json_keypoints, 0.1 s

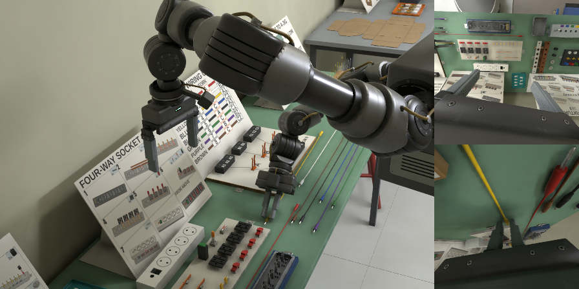R 481 76 18, -16 69 -71, -97 -22 0, 15. L 450 471 429, 0 0 -100, 0 100 0, 110. Base. Camera -252 1170 998, 56 -67 -49, -78 -62 -5
{"right": {"points": [500.6, -6.4, 102.6, 498.7, 80.3, 17.7, 464.3, 72.3, 17.7]}, "left": {"points": [449.6, 470.9, 548.9, 449.6, 535.9, 428.9, 449.6, 405.9, 428.9]}, "base": [0.0, 0.0, 0.000]}

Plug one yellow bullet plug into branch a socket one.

{"right": {"points": [500.6, -6.8, 99.6, 498.8, 79.8, 14.7, 464.4, 71.9, 14.7]}, "left": {"points": [449.5, 470.5, 549.1, 449.5, 535.5, 429.1, 449.5, 405.5, 429.0]}}
